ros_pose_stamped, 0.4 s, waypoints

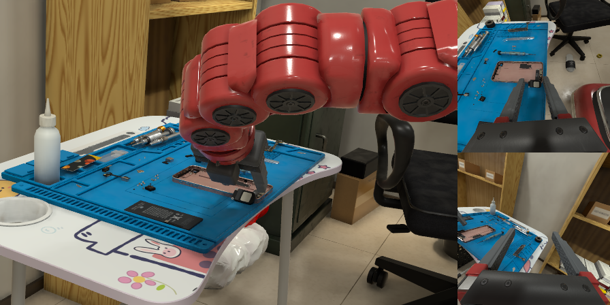R 526 -322 158, 91 41 -7, 42 -88 21, 80. L 529 -17 38, 13 -77 -63, -99 -17 0, 39. Camera 220 717 337, 39 -86 -31, -89 -44 10
right_pose: {position: {x: 0.5261, y: -0.3218, z: 0.1581}, orientation: {x: -0.695, y: -0.230, z: -0.677, w: 0.072}}
right_gripper: {position: 0.0800}
left_pose: {position: {x: 0.5290, y: -0.0171, z: 0.0381}, orientation: {x: 0.689, y: -0.582, z: 0.331, w: 0.276}}
left_gripper: {position: 0.0390}

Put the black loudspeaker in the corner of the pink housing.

right_pose: {position: {x: 0.5261, y: -0.3218, z: 0.1580}, orientation: {x: -0.695, y: -0.230, z: -0.678, w: 0.072}}
left_pose: {position: {x: 0.5299, y: -0.0086, z: 0.0359}, orientation: {x: 0.646, y: -0.630, z: 0.308, w: 0.300}}
